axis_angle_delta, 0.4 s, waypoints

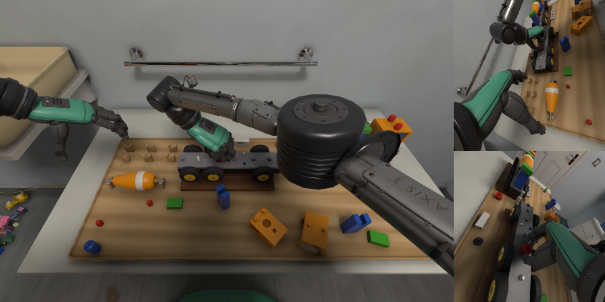R 502 25 837, -1 -3 -100, -27 -96 3, 23, tips 12 27 124, 23 66 125, 6 65 126, -10 43 56, -22 42 51. L 444 303 939, 0 1 -100, -53 85 1, 96, tips 15 19 120, 21 -112 120, 4 -113 121, -12 -113 118, -29 -110 98. Base. Head 0 43. Camera 136 1 1291, 64 0 -77, 0 -100 0

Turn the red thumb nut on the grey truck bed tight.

right position: -0.1 -0.1 0.0; rotation: 0.02 0.02 -1.00 7.0; gripper: 3.1; thumb: 0.1 -0.3 0.0; index: 0.0 0.2 0.0; middle: 0.0 0.4 0.0; ring: 0.0 0.0 0.0; little: 0.1 -0.1 0.1
left position: 0.0 0.0 0.1; thumb: 0.0 0.0 0.0; index: 0.0 0.0 0.0; middle: 0.0 0.1 0.0; ring: 0.0 0.0 0.1; little: 0.0 -0.1 0.0
head: 0.1 0.0
